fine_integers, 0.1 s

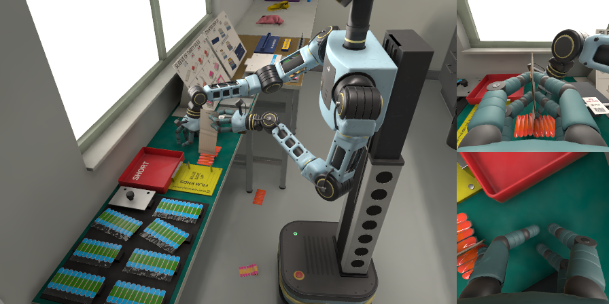R 634 -94 819, 26 18 -95, 77 -63 9, 12, tips 18 2 126, 19 30 131, -19 13 130, -19 -81 123. L 506 -27 981, 97 -23 -11, -23 -97 0, 0, tips 19 5 129, 19 -6 130, -19 -3 130, -19 8 130. Base. Camera 335 1083 1675, 9 -79 -60, -100 -8 -3
63446,-9401,81875,-27483,-13303,-4816,1163,1826,224,12612,1857,3007,13142,-1857,1314,12998,-1857,-8070,12342,50558,-2652,98136,22181,-2534,19830,0,1865,513,12936,1857,-599,12957,-1857,-321,12965,-1857,784,12974,0,0,0

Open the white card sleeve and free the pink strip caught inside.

63524,-9465,80882,-27692,-13407,-5162,1146,1824,243,12601,1857,3017,13136,-1857,1456,13299,-1857,-7376,12755,50650,-2657,98132,22142,-2530,19867,0,1818,-1830,11423,1857,3360,9281,-1857,3289,9761,-1857,-3204,9487,-4,-6,0
